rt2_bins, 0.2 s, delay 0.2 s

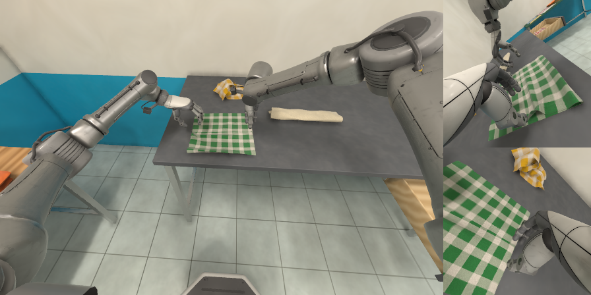R 745 -84 876, -32 -4 -95, 95 -2 -32, 42, tips 14 22 134, 25 80 135, 7 80 135, -11 81 132. L 730 168 874, 3 -26 -96, -14 95 -27, 49, tips 13 -18 134, 25 -83 135, 6 -84 135, -12 -84 131. Base. Head 3 48. Camera 137 5 1387, 67 4 -75, 5 -100 0

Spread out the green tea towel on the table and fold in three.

0 128 128 134 127 122 129 109 127 123 128 128 133 128 128 134 128 128 133 128 128 128 134 127 128 136 102 127 130 128 128 126 128 128 126 128 128 126 128 128 128 128 128 128
